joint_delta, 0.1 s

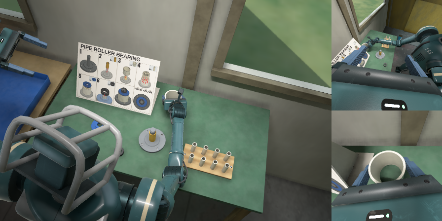R joints 39 8 -19 60 -152 39 -11, 720 -155 69, 79 28 -54, 32 -95 -1, 88. L joints 81 67 -26 95 -41 92 -31, 370 264 563, 15 -91 -40, -99 -13 -8, 110. Torso joints 473. Base. Camera -162 -266 1262, 55 9 -83, 26 -96 7

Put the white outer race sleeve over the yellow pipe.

R479519504603489572532490 L500501500501500500500500 B500500500
